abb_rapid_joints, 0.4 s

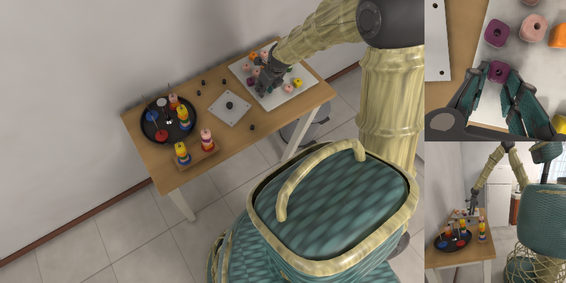R joints 155 -6 4 121 18 -22 150, 667 -135 39, 20 8 -98, 35 -94 0, 30. Torso joints 467. Base. Camera 50 148 905, 44 -3 -90, -19 -98 -6
MoveAbsJ [154.6,-6.2,4.4,120.8,17.8,-22.0,150.5], vmax, fine, tool0;
g_MoveTo 29.6;
Set_torso [466.8];
Set_base [0.0,0.0,0.0];

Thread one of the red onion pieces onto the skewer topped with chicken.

MoveAbsJ [157.7,-6.3,5.0,119.9,16.3,-26.0,151.2], vmax, fine, tool0;
g_MoveTo 28.2;
